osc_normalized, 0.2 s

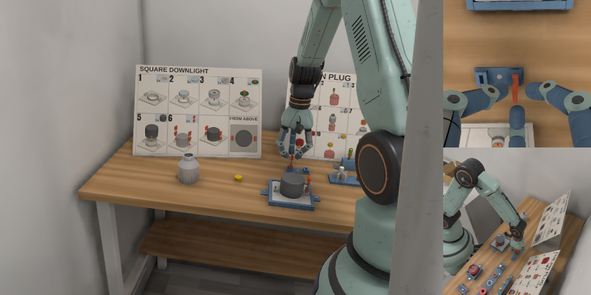R 283 -304 61, 0 0 -100, 100 -3 0, 22, tips 0 -19 147, 16 10 146, -16 9 147. Base. Camera -69 547 497, 53 -73 -43, -79 -61 5

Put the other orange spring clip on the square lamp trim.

[0.000, 0.000, 0.000, 0.000, 0.000, 0.000, 0.77, 0.000, 0.031, 0.004, -0.025, -0.013, 0.000, 0.026, -0.017, 0.002, 0.000, 0.000, 0.000]
